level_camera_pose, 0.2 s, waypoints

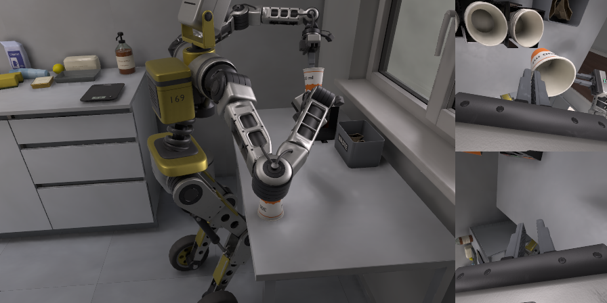R 222 488 995, -7 67 74, 48 67 -56, 20. L 318 413 1309, -3 85 -52, 0 -52 -85, 4. Base. Camera 1431, -2 51 86, 100 4 0
R556622499493567574548567444020 L579603577497585448500448415004 B500500500

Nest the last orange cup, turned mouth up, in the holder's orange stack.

R551623486494573568516568429020 L586601576499595467500467405000
